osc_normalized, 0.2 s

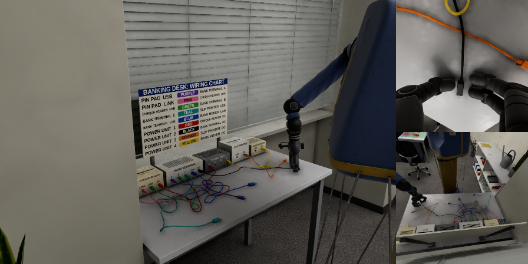R 372 -597 2, -9 -2 -100, 25 -97 0, 24, tips 0 -24 158, 15 23 158, -15 23 160. Camera 117 1081 721, 44 -85 -29, -89 -45 -2

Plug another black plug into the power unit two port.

[0.002, 0.003, -0.003, 0.000, 0.000, 0.000, 0.76, 0.000, 0.031, -0.004, 0.000, -0.021, -0.004, 0.000, -0.031, 0.000]
